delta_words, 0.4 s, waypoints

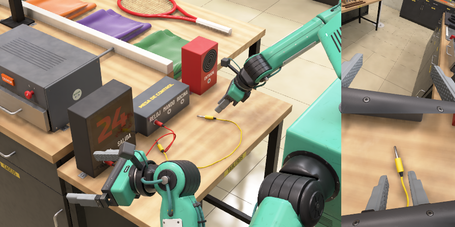R 149 1121 1518, -53 83 17, 32 1 95, 32. L -186 779 817, -89 29 36, 35 -9 93, 110. Base. Camera 2040, -1 60 80, 100 2 0

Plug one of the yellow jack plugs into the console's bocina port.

R left 28 down 52 away 12 ccw 5 L right 0 tipaway 0 B500500500
